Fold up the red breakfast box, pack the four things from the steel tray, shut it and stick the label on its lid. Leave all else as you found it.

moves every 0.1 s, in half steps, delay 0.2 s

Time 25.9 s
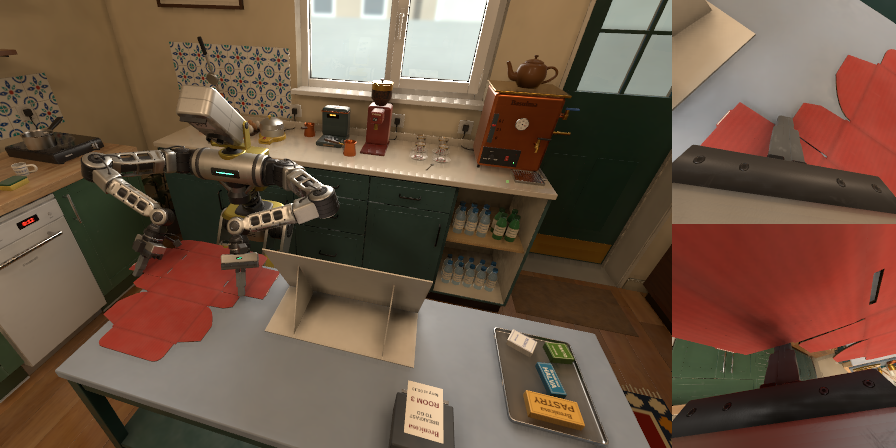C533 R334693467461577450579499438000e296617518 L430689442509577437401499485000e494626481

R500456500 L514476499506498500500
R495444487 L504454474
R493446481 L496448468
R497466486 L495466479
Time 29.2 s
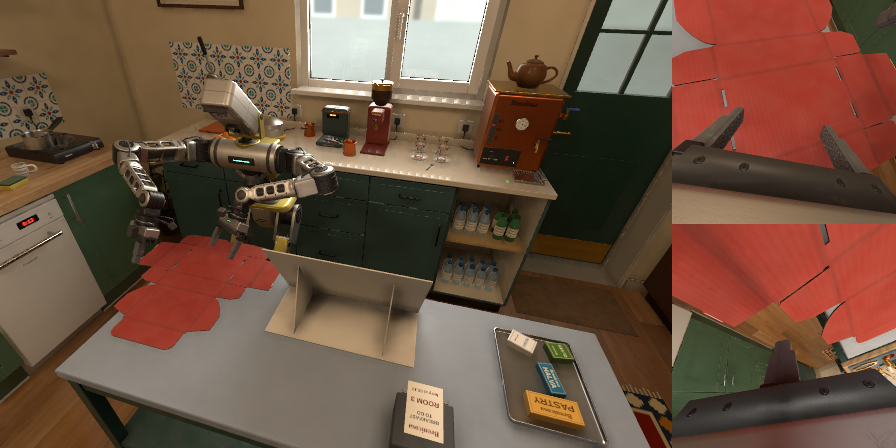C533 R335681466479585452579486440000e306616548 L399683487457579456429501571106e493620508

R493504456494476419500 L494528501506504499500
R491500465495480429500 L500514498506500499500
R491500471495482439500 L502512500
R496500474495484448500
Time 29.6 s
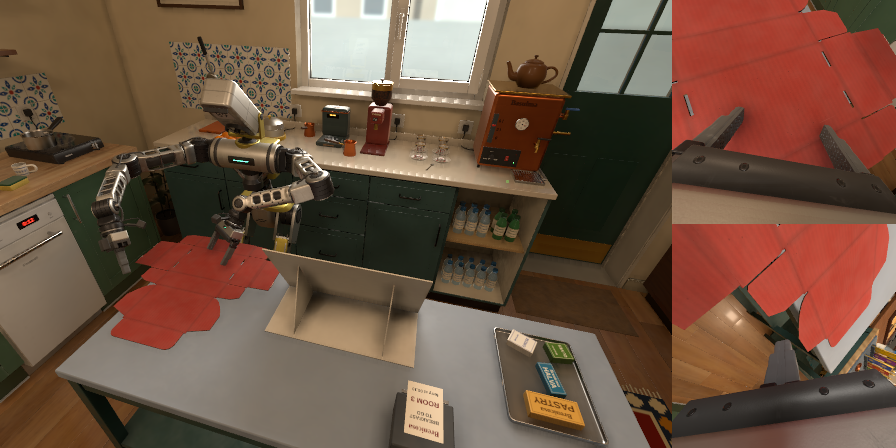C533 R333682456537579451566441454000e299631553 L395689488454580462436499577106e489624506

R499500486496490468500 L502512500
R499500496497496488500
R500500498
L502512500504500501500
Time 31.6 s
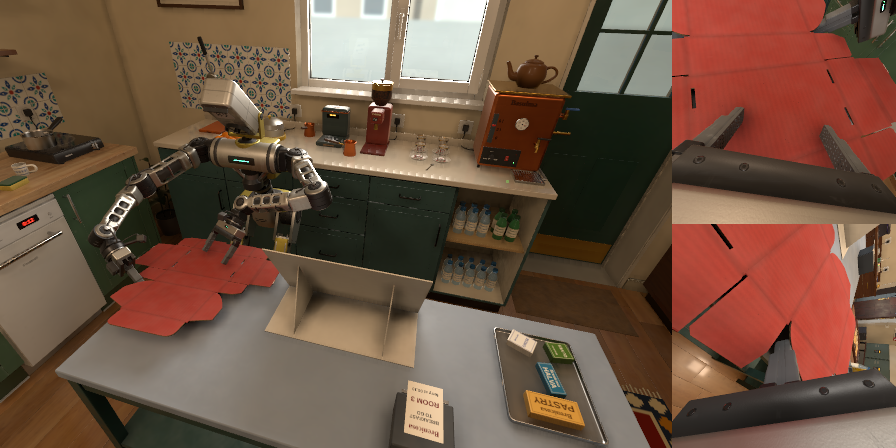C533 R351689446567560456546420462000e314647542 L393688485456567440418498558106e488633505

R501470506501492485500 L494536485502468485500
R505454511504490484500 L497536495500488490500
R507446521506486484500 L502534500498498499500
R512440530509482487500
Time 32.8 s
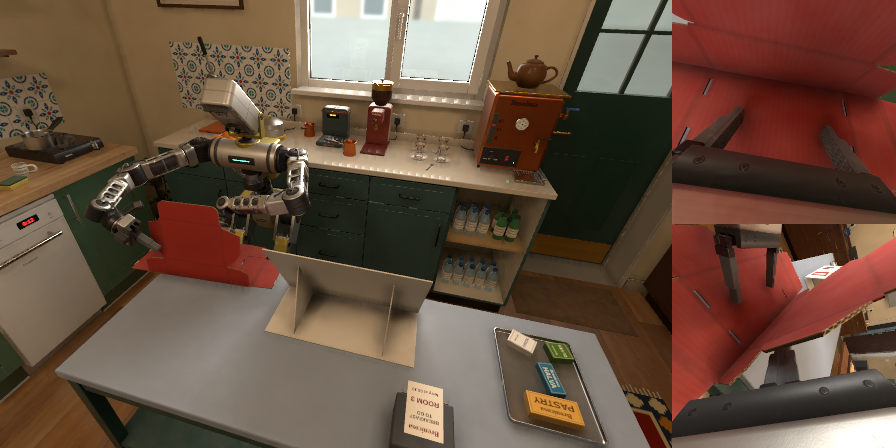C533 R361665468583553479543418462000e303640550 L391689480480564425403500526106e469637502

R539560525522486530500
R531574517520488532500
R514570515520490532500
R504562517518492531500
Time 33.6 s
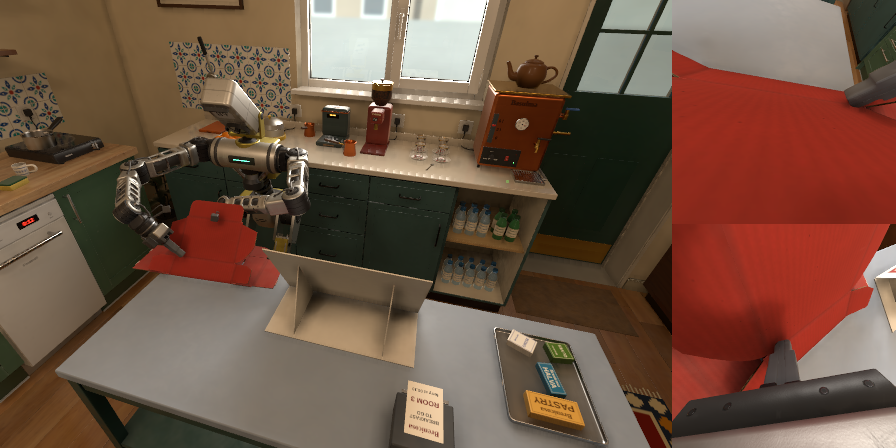C533 R372680478558581505574450454000e312633542 L391689480480563425403500526106e469637502

R495512497499500504500
R483494480491504496500
R466484463483510488500
R438490456475514482500e460510530
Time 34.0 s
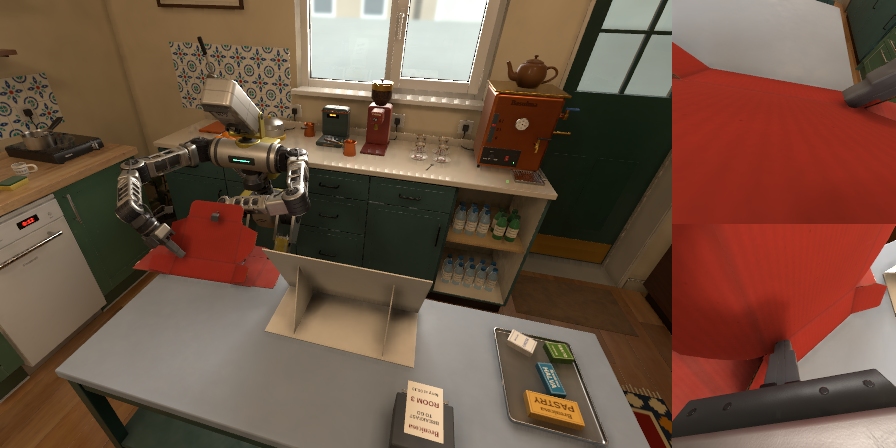C533 R371680477555583503575452454000e313632541 L391689481480563425403500526106e469638502

R417498455476518477500
R400516463494528475500
R397534468514536472500
R434546465526532479500
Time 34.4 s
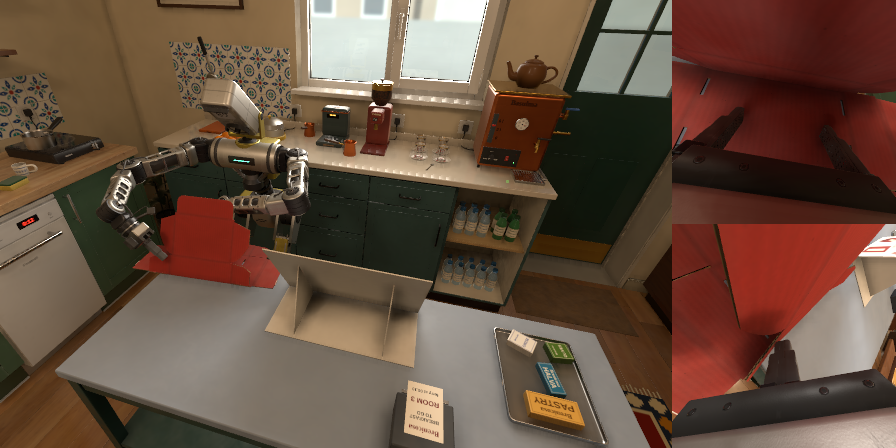C533 R358678469566573484560435454000e306635547 L391689480480564426403500526106e469638502

R476548463530526486500
R500530475519514495500
R500512490
hold
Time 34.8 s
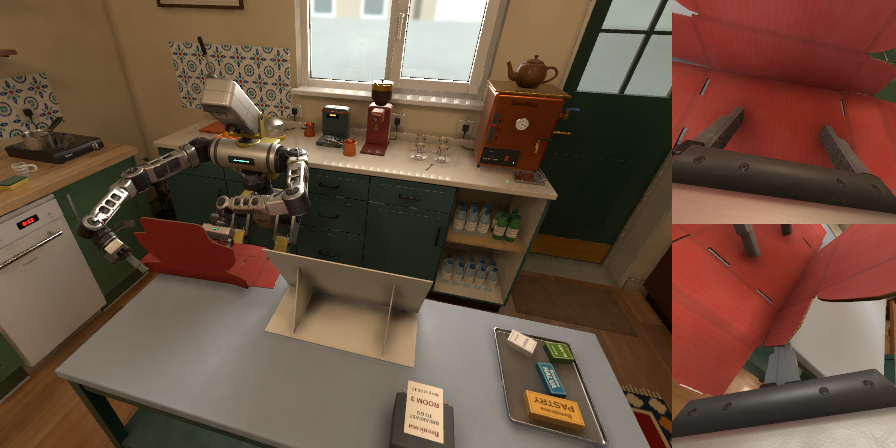C533 R346686462572566481538438431000e309642545 L391689480480564426403500526106e469637502

R501502498500500500500
R501502498
hold
hold
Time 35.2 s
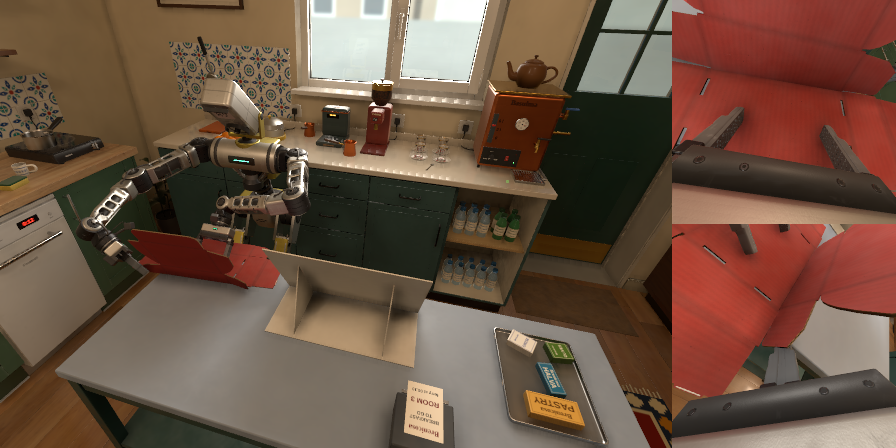C533 R346687462572567481538439431000e311642543 L391689480480564426403500526106e469637502

R499504496
R499506494
hold
hold
hold
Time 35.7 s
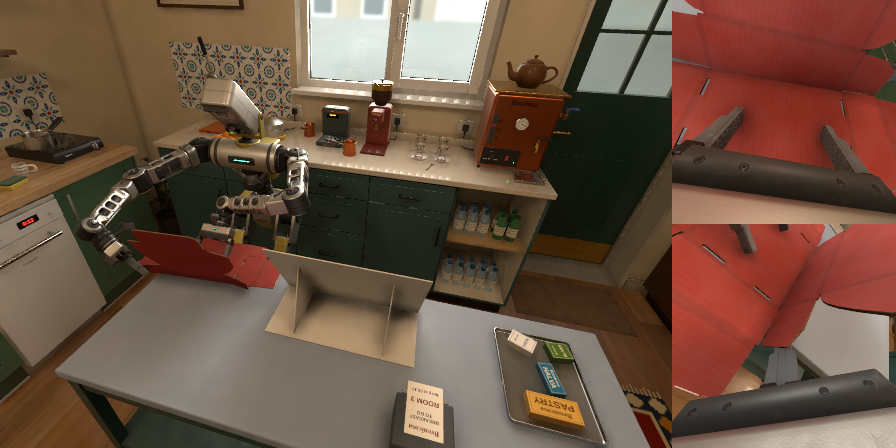C533 R346687461572567481538439431000e311642543 L391689480480564426403500526106e469637502

R503504495502492500500
R506504499502486500500
R506502517500488500500
R502500541
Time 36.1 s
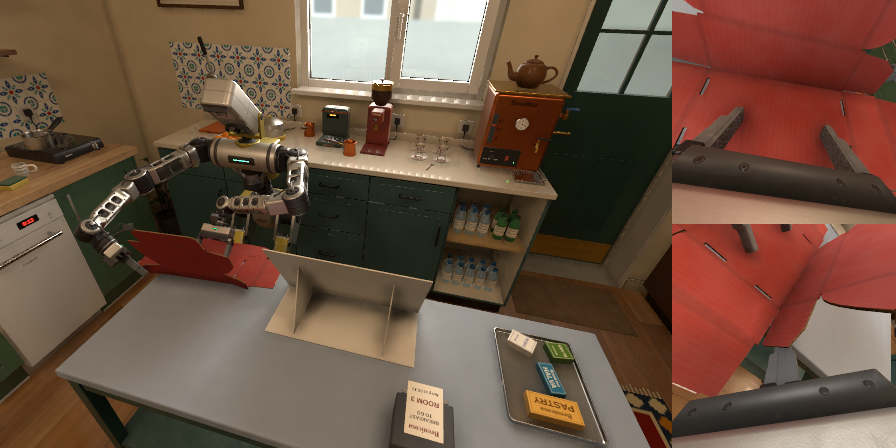C533 R346687461573567484541439432000e314642541 L390689480480564426403500526106e469637502

R508498549490498502500
R522494546477496506500
R533492543467494508500
R544492535458494513500e449492560
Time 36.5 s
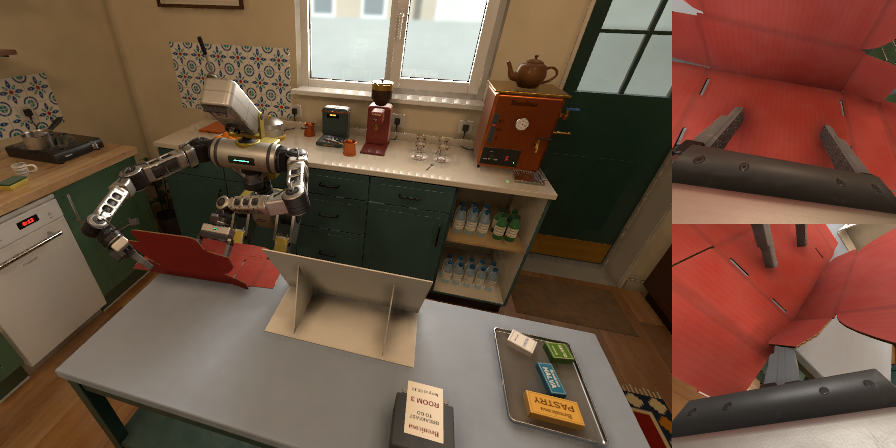C533 R348686469572567483545436438000e305643548 L390689480480564426403500526106e469637502

R555492523452492514500e465490544
R568494510456490515500
R573498496463492515500
R567502481467494516500
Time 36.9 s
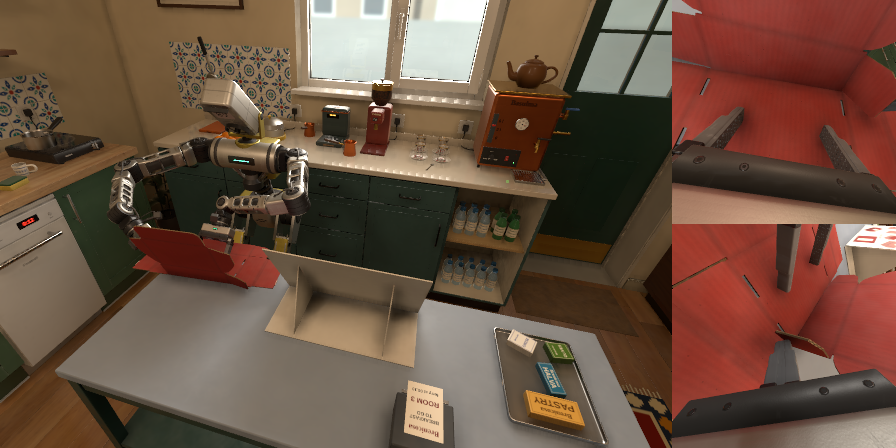C533 R358684476567565464554425463000e294641561 L390689480480564426403500526106e469637502

R553504466471494517500
R539508451479496515500
R531512457493496512500
R533514498517492504500
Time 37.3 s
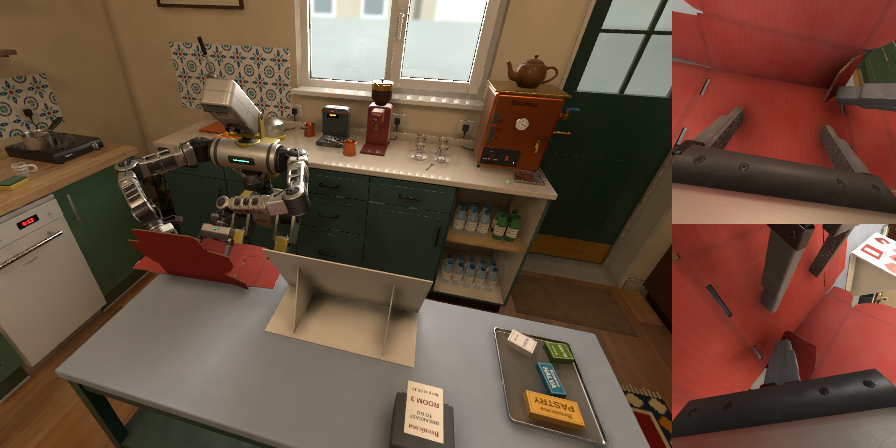C533 R371684471560564452565426484000e296640557 L391689480480564426403500526106e469637502

R535518533539486501500
R531520534543484500500
R523522519535486500500
R510530508520492499500
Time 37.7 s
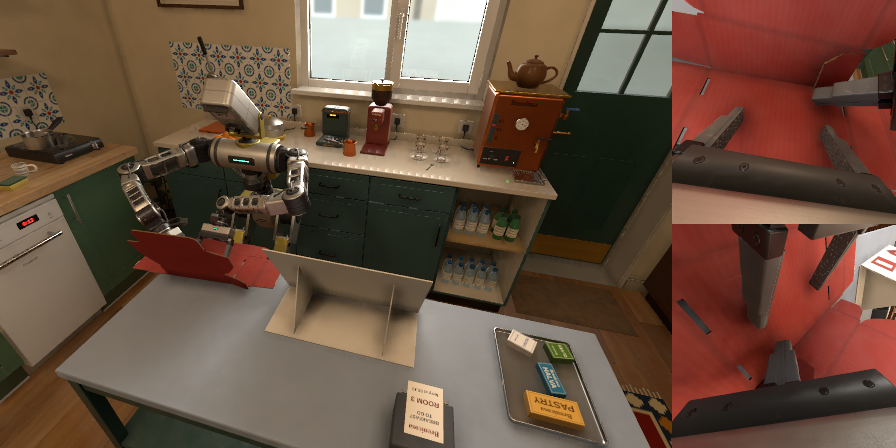C533 R379687472561572467569431478000e303639550 L391689480480564426403500526106e469637502

R502530501
R500530502
hold
hold
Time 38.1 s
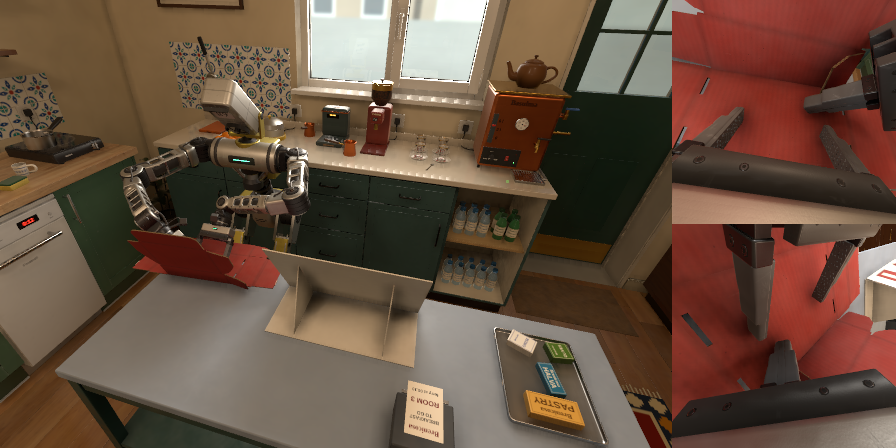C533 R381690474563574479570433474000e308641546 L390689481480564426403500526106e469637502

L508506506509500494494
L511482520511498495460
L513472552519494501463
L514474589531492507460
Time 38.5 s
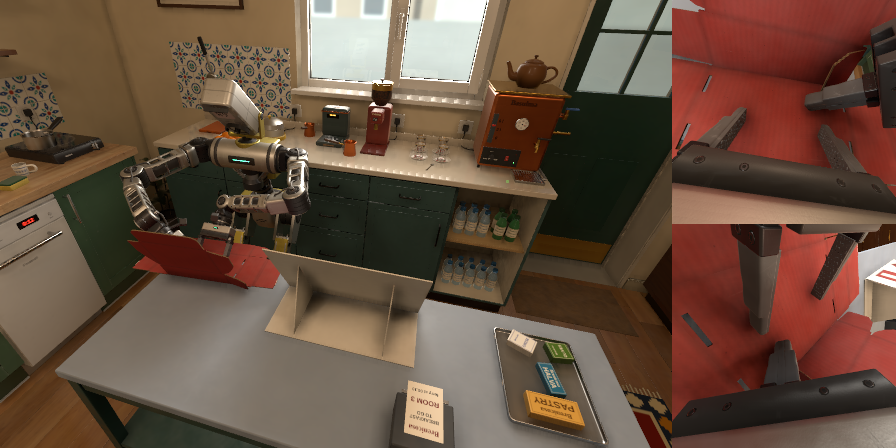C533 R381690474564574479569433474000e307641546 L391689482481567428403501526086e469637502

L508486607532492506466
L499496612532492504473
L487510613527496502500
L478528604520500499495e429518503
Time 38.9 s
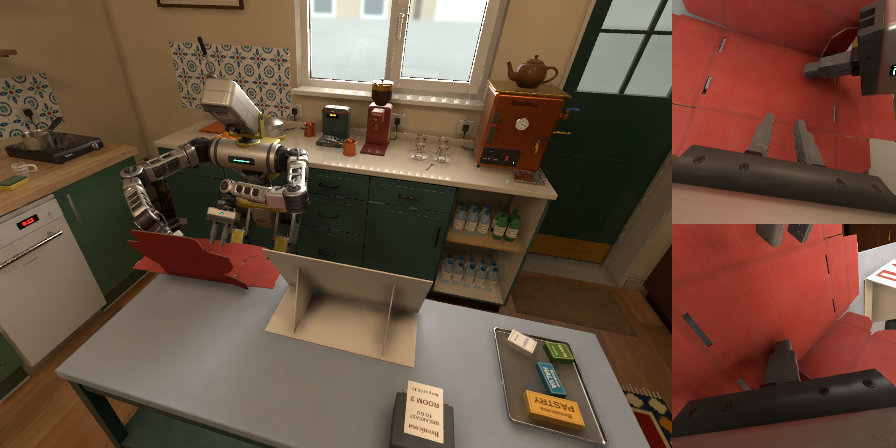C533 R381690474564574479569433474000e307641546 L393684502481579441402492520015e469635502

L482564568512500497500e444530506
L490590525506500499500
L492574483
L492538461
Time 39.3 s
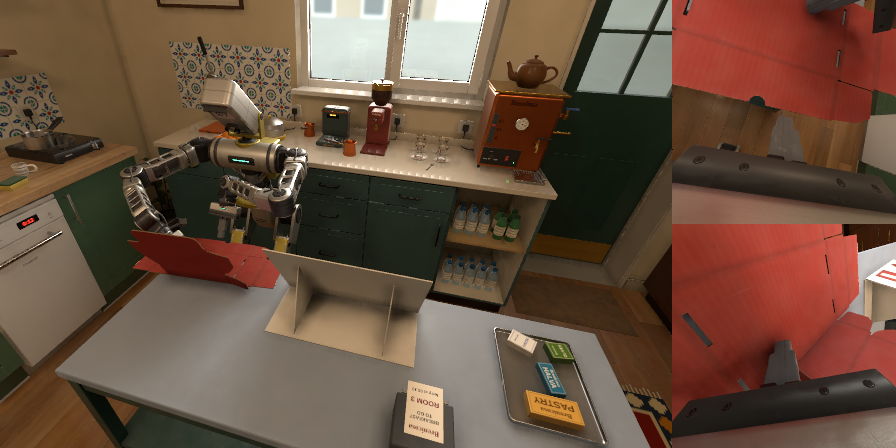C533 R381690474564574479569433474000e307641546 L390693520482586452402490518000e457640502

L496496466
L498462482
L497444486
L497438478
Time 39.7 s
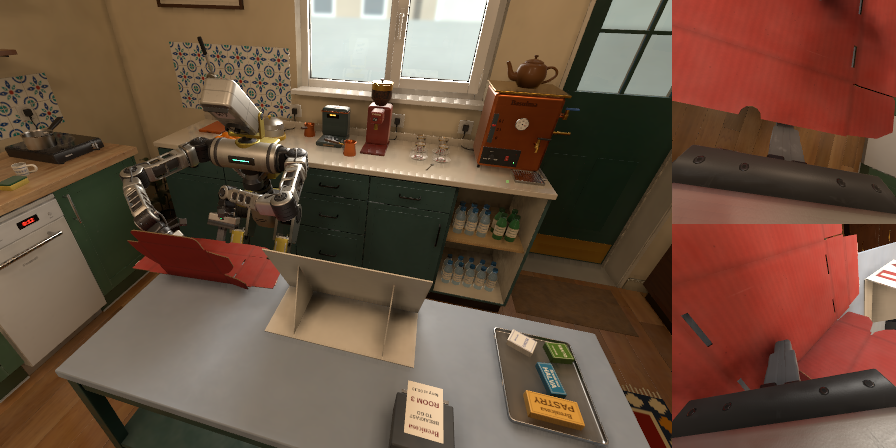C533 R381690474564574479569433474000e307641546 L388698515482586452402489518000e458643502

L494438467503500503500
R500528502 L491444457505500511500
L492454452508500525500
L492464452511500536500
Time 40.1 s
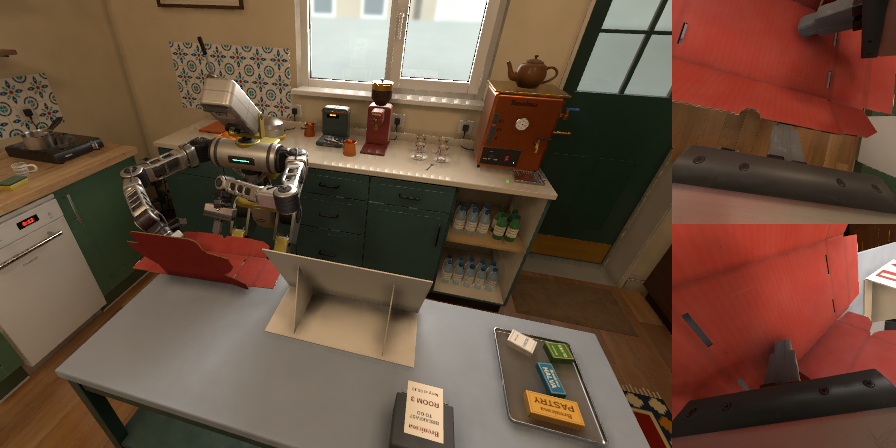C533 R381690474564574479569433474000e307641546 L388686511480587454403487518000e461636501

R500528502503500503500 L491478449516502541500
L490490443519504543500
L490502443517504535500
L492512444514506525500
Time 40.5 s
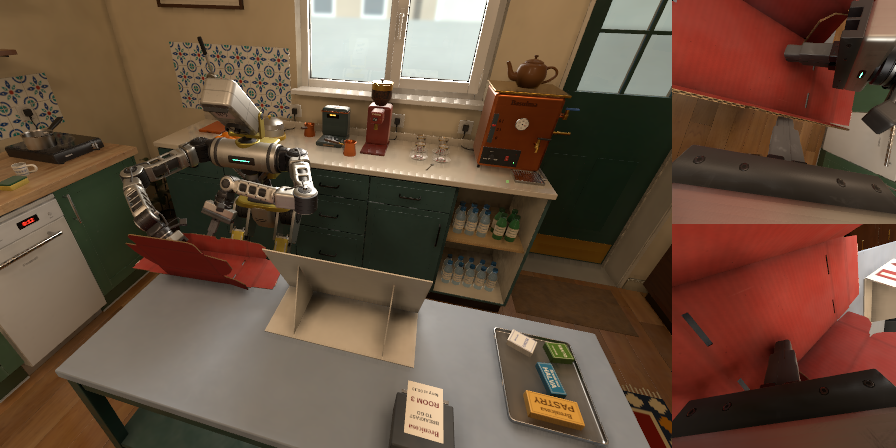C533 R381690474564574478569433474000e307641546 L386679501457583464410461517000e477637503

L494524450513506517500
L497532455511502512500
L500532467512498505500
L502530475519488502500
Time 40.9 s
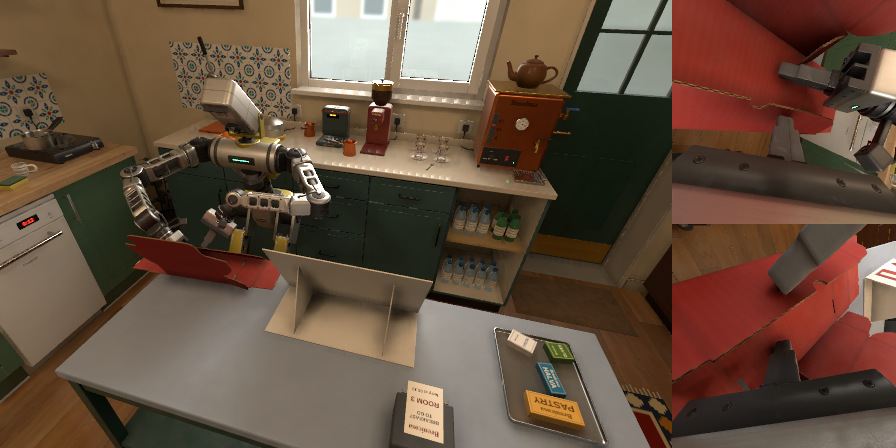C533 R381690474564574478569433474000e307641546 L384682492442577475419444515000e488643506

L508514490542464502500
L519496510564440501512
L546492534573426494500
L572494550569422487519
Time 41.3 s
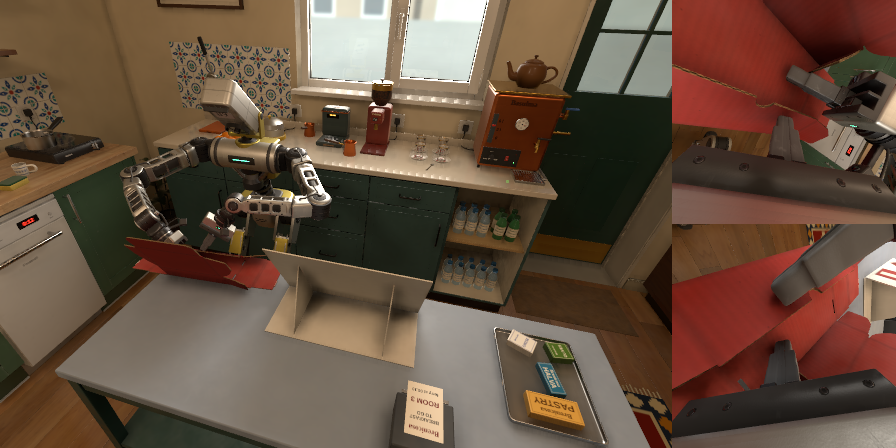C533 R381690474564574478569433474000e308641546 L384682491441579484421439489000e488645507

L590496556564420482500
L600494554561418479512
L571466520556418478500
L533440484550426477506e482456486
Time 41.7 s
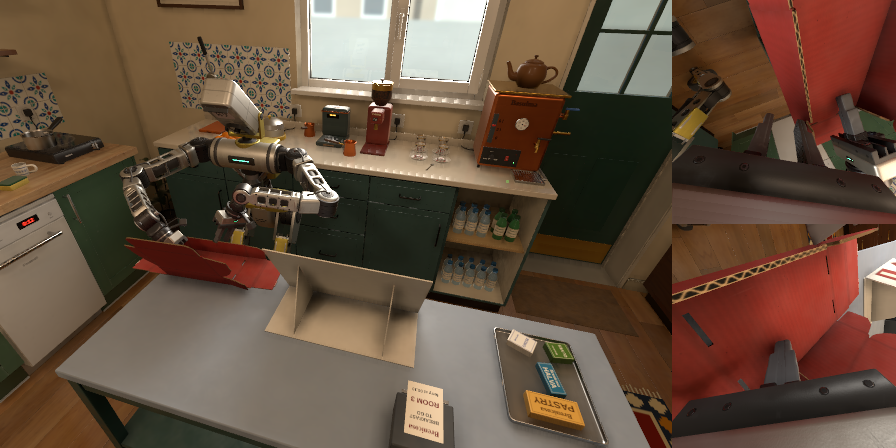C533 R381690474564574478569433474000e307641546 L400680502455589496445468423042e495643509

L510472473533454484500e476474485
L501524477e488502495
L488566486
L477576491500500500476
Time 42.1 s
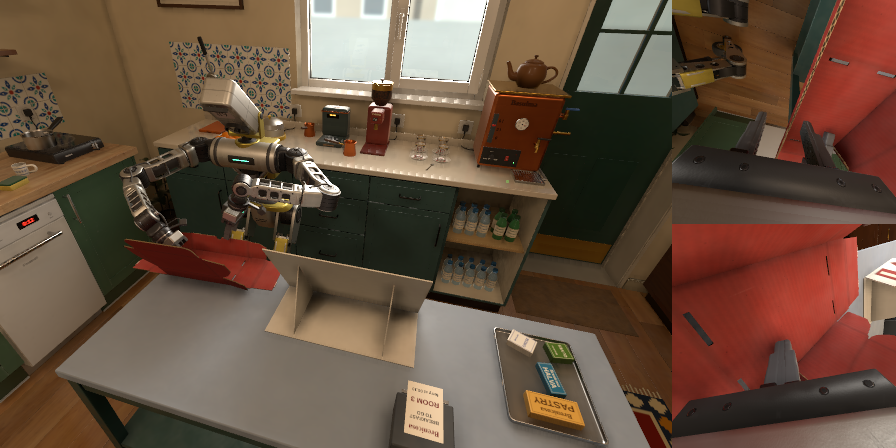C533 R381690473564574478569433474000e308641546 L407674500466594506482500402048e495637509

L482550492
L491516490500500500460
L497500486500500500476
L500502498
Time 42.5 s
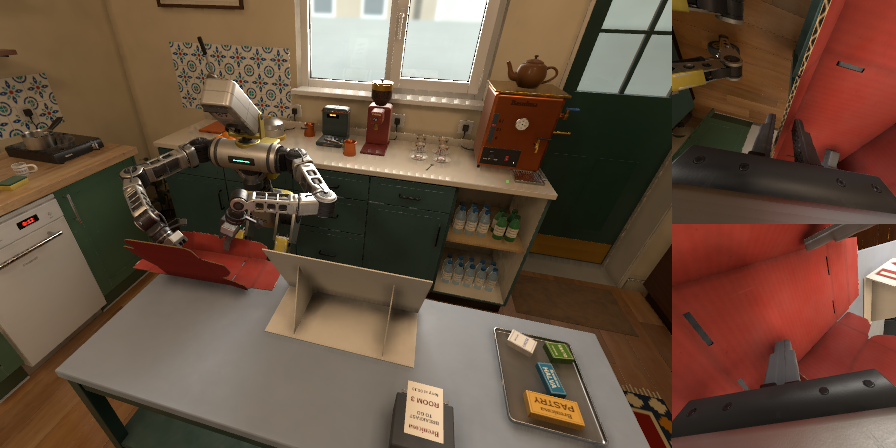C533 R381690474564574478569433474000e307641546 L404685498466594506482500402015e493643508

L500502498
hold
hold
hold
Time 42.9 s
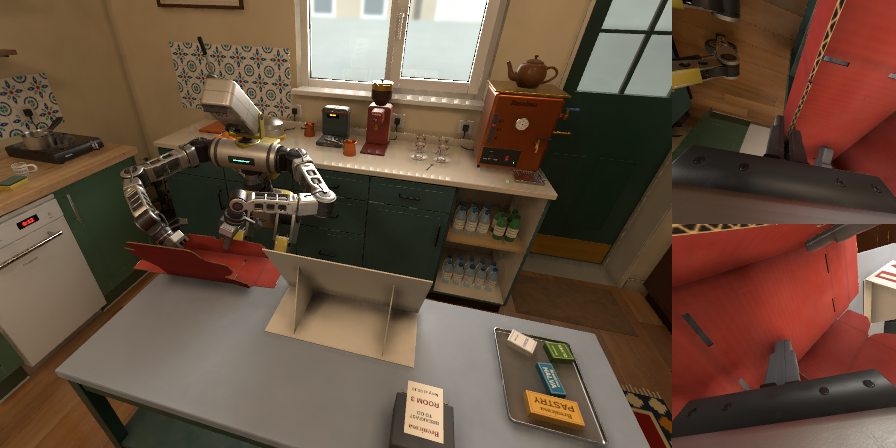C533 R381690474564574479569433474000e308641546 L403685496466594506482499402003e492642508

R496480516503502503500e487476507
R492436535502504501500e468454522 L500502500
R475418558499512494500e441454554 L499502506500502498500
R453432576496520491500 L499502513500506498500
R438448583497524486500 L496502517500508500500
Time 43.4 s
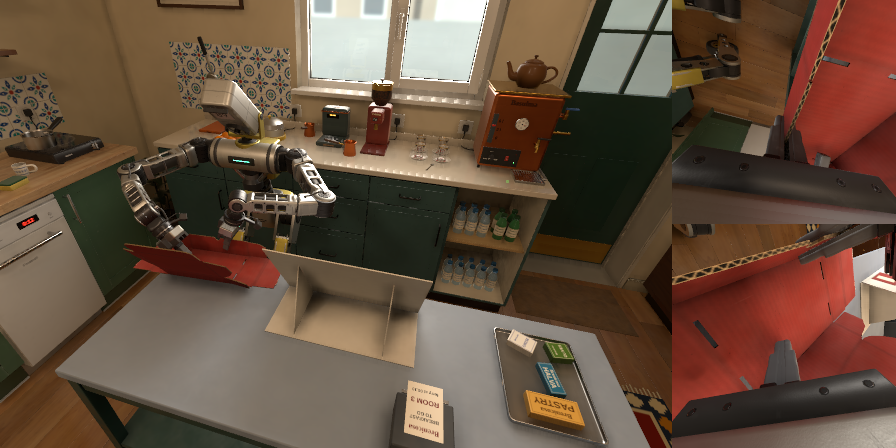C533 R380684478563574479569433472000e304637548 L403685496466594507481500402003e492642508

R440458589496522484500 L496502516500510500500
R457470599497518488500 L496502509
R475484607498512492500
R491512605
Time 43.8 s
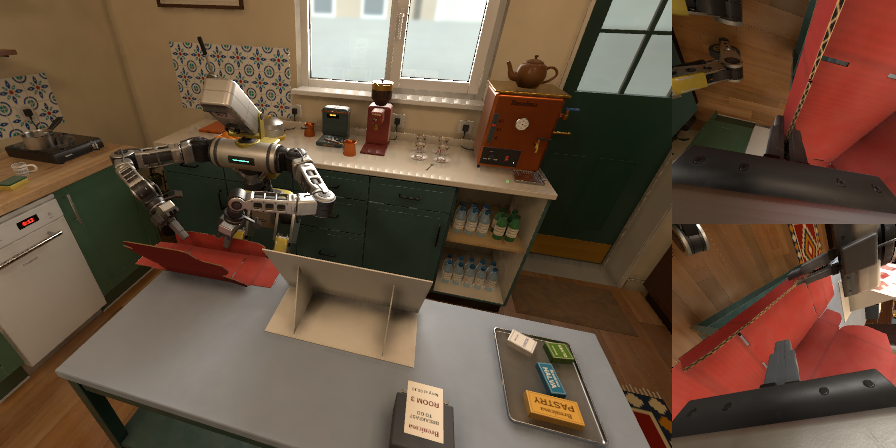C533 R369671495565568466558427464000e288632570 L403685499467594507477499403003e491642508

R498540593
R495576555502500500500
R485596516e499518513
R468568487
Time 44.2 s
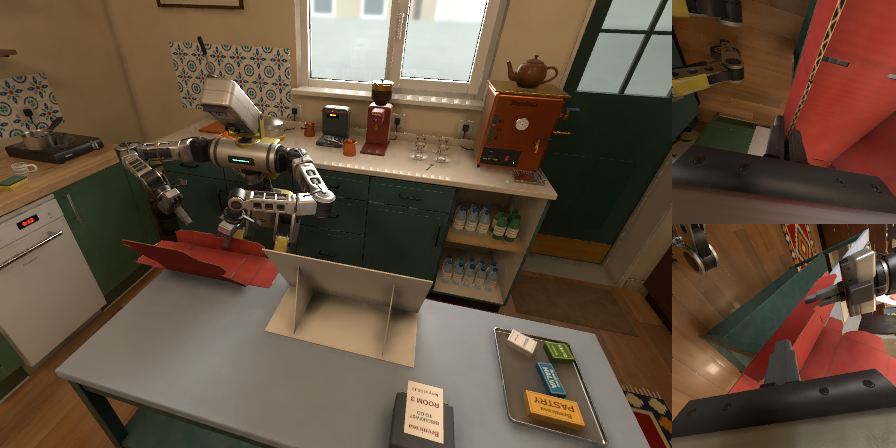C533 R366673518565565462553424462000e281633592 L402685499467594508476499403003e491642508

R457524469
R460504454
R471500441 L500502500
R491500432
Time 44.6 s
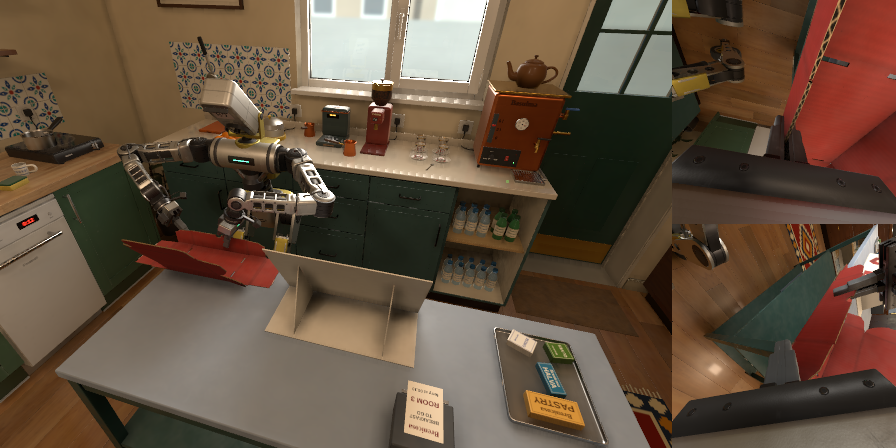C533 R360687517566565462553425461000e281635594 L402685499467594508476500403003e491642508

R509500430
R530500437 L502502501502502500500
R543500450
R554500468
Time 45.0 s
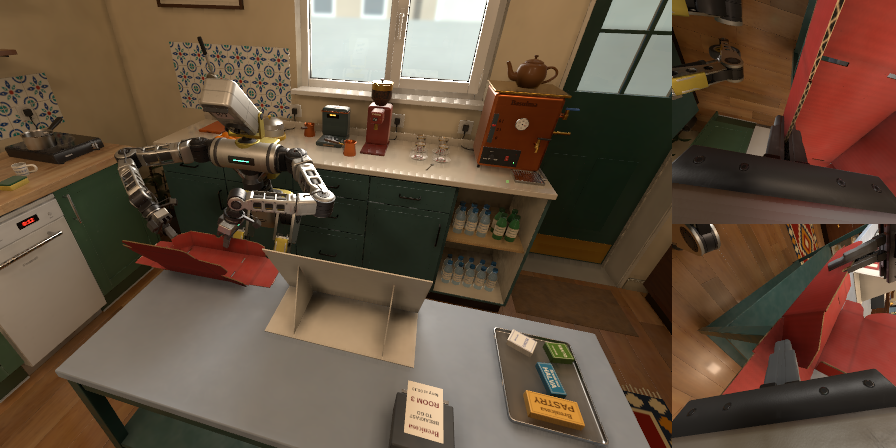C533 R357687503566565463553425461000e283637583 L402685499467594507477499403003e491642508

R558500484e518488454
R560498502e514486466
R555498515e512488474
R545500524
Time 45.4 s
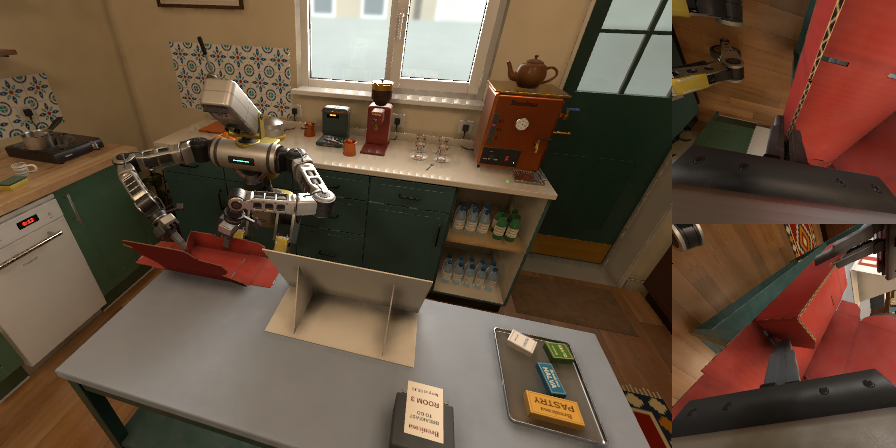C533 R368687495566566463553425461000e288637571 L403685499467594508476500403003e491642508

R531494523
R510458506499500502500
R490422486498498509512
R474418471498494535500
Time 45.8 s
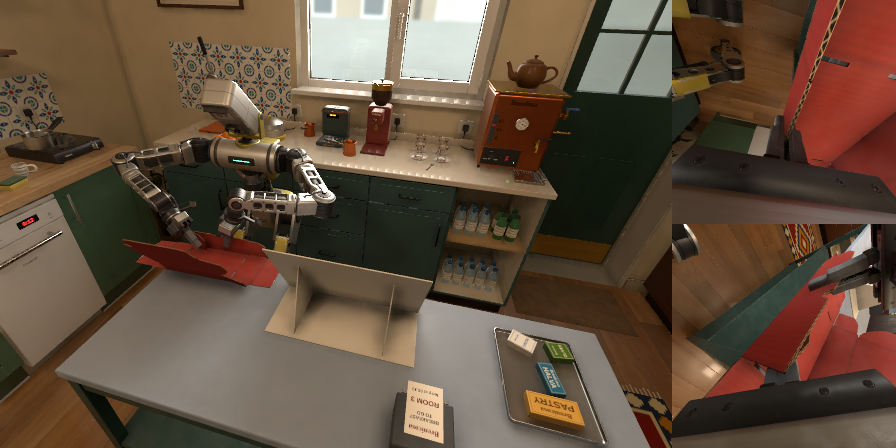C533 R378686499565566462553425461000e290634567 L403685499467594508476500403003e491642508

R462436462497488563513
R454458456495486580500e553410441
R450478455496486583512e567416438
R449496451496488583500e575434438
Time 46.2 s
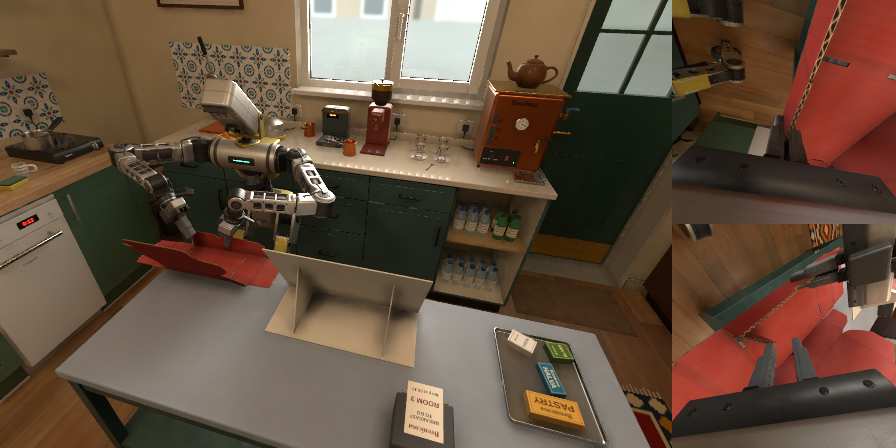C533 R373670494549579464572440465024e293622562 L403685500467594508476500403003e491642508

R451508452495488580500e577450444
R470508468496492550500
R489504488
hold
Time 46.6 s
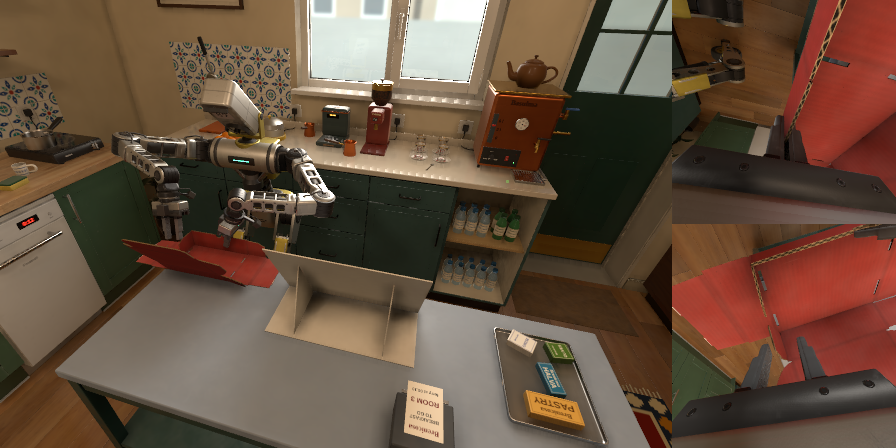C533 R362668484497593463597493475036e308607549 L403685499467594508476500403003e491642508

hold
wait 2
R500500502
hold
R500500502
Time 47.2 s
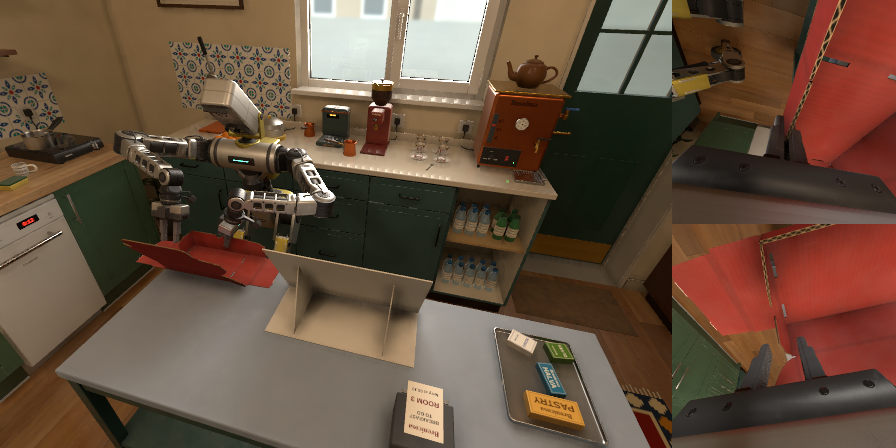C533 R361668482491592462597500476036e311606548 L403685499467594508476500403003e491642508

hold
hold
hold
R496538484502500500500
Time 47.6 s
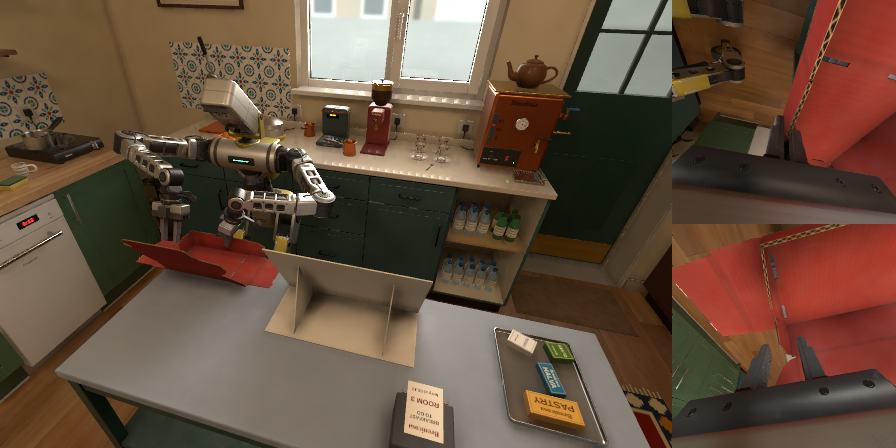C533 R361668483491592462597500476036e310606548 L403685499467594508476500403003e491642508

R495572472504502499500
R495578470
R496560476500500500478
R499534486
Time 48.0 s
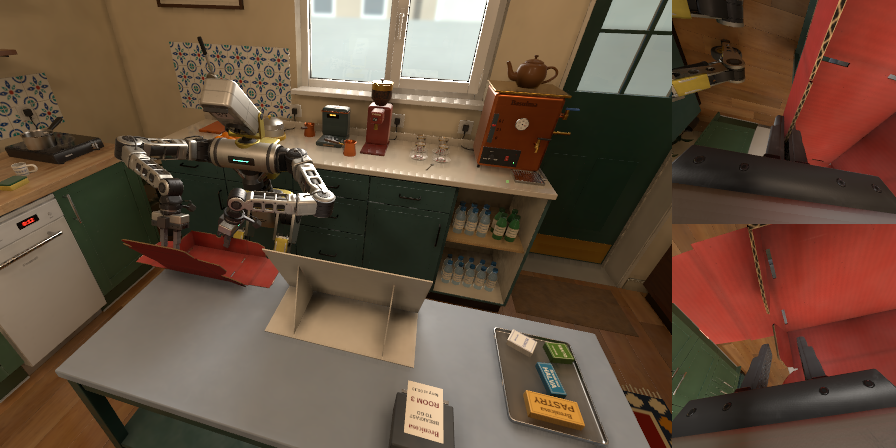C533 R360678479491593464597500475036e312611545 L403685499467594508476500403003e491642508

R505512495498500500475
hold
R502502501496500501500
R501508504477500508500
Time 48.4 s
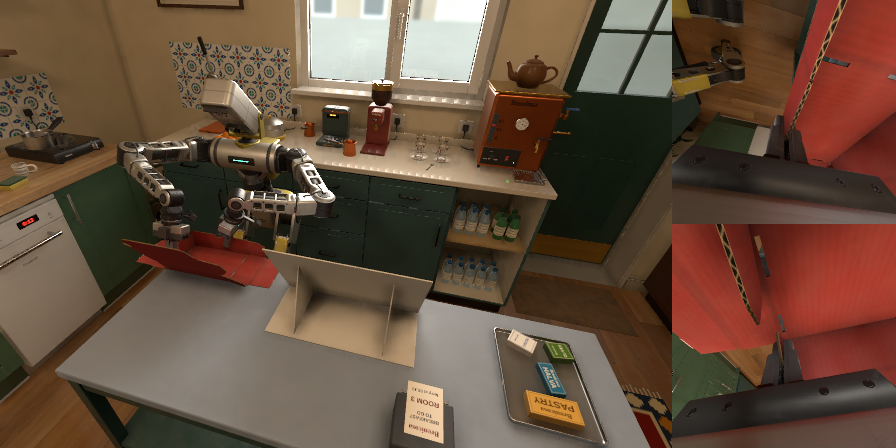C533 R361685476491592463597500475003e313615543 L403685499467594508475500403003e491642508

R502516510458500513500
R501522512448500515500
R503524512454500513500
R502520508475498506500
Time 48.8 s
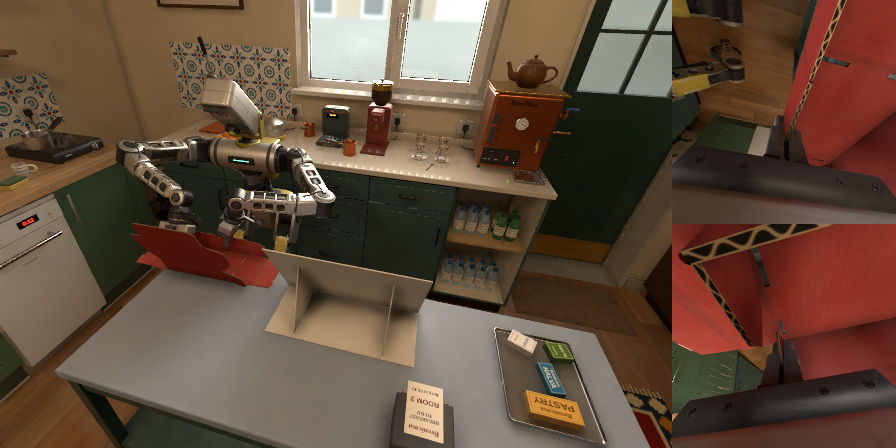C533 R361686478485580442597500475002e312615544 L403685499467594508476500403003e491642508

R501516504494498501500
R501516504
hold
L500502498502500500527
hold
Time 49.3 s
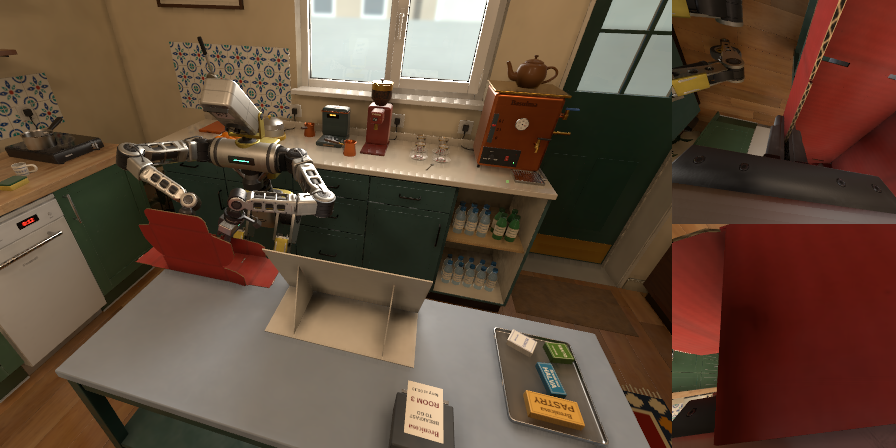C533 R361687478483570430597500476002e312617543 L403685499467594508476500403003e491642508

hold
L498498500500500500500
L502490500
L516446498
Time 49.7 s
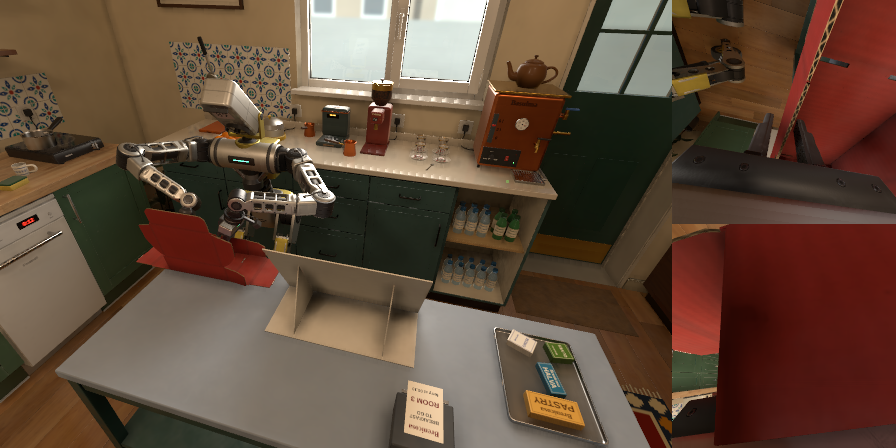C533 R361686478483569430597500476002e312617543 L403685499467594508476500403030e491643508

L537406491499502502490
L559412465486514512500
L577444438475528523489
L586470421466536531500
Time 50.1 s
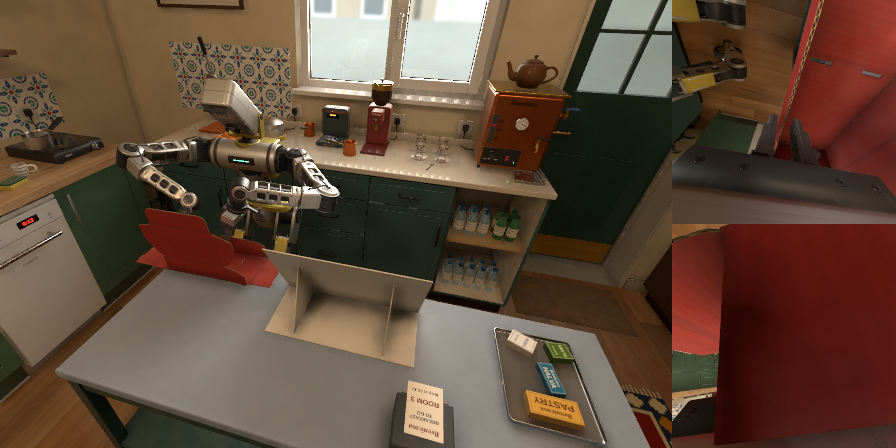C533 R361686478483569430597500476002e312617543 L408672498465593507474497403020e494638508

L585486411461538532493
L570494398458538531500
L548498387459534525500
L519504376457528519500
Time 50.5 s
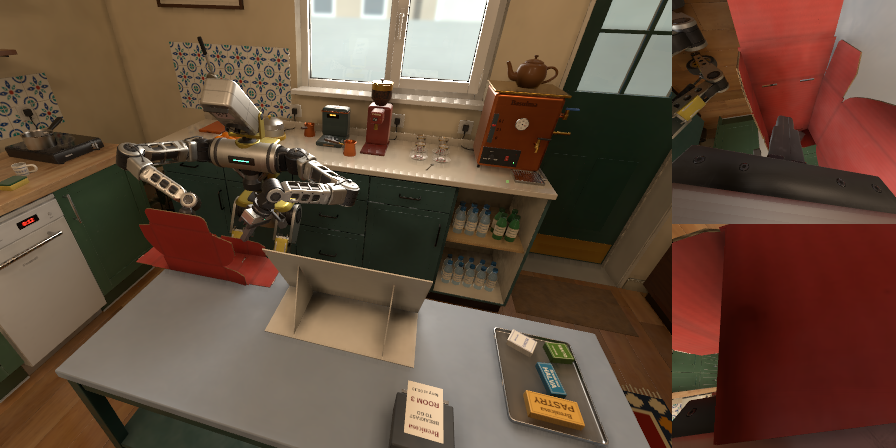C533 R362686478483569430597500476002e312617543 L426665480445584495455465418000e512638520

L493512372458524514500
L475528381462520512500e447524462
L463546402467516510500
L454578454483510508500
